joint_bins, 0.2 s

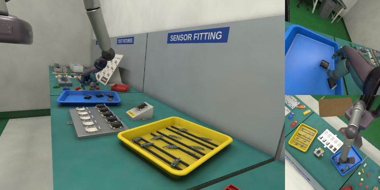R joints -23 72 2 81 -139 -54 26, 416 270 869, 3 5 -100, -82 57 0, 27, tips 15 18 124, 15 76 125, 6 44 74, -10 40 66, -21 39 59. Torso joints 864. Base. Camera 208 -797 1096, 46 86 -23, 89 -46 7

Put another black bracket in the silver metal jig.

127 133 128 124 128 129 126 72 128 128 128 128 128 128 128 128 128 128 128 128 128 128 128 128 128 128 128
